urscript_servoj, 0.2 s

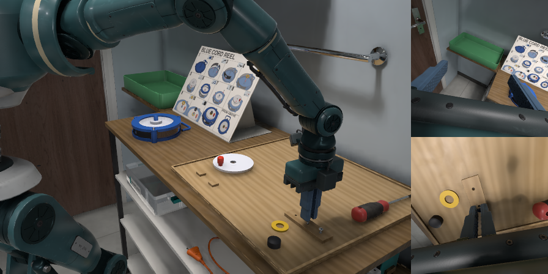R joints 46 111 -103 78 -54 43 -95, 104 -705 42, 0 -1 -100, 70 -71 1, 7. L joints 30 82 -2 137 -111 56 36, 451 265 417, 87 -31 -38, -34 -94 -1, 110. Torso joints 382. Base. Camera -541 -697 459, 88 30 -38, 32 -95 0
servoj([0.7965, 1.9371, -1.7899, 1.3628, -0.9476, 0.7547, -1.6603]) # right
rq_move(238) # right
servoj([0.5253, 1.4228, -0.0411, 2.3920, -1.9417, 0.9848, 0.6271]) # left
rq_move(0) # left
set_torso([0.382])
set_base([0.000, 0.000, 0.0000])

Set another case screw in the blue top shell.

servoj([0.8162, 1.9825, -1.7555, 1.3891, -0.9873, 0.8047, -1.6410]) # right
rq_move(255) # right
servoj([0.5123, 1.4258, -0.0333, 2.3942, -1.9449, 0.9795, 0.6296]) # left
set_torso([0.384])
set_base([0.000, 0.000, -0.0002])
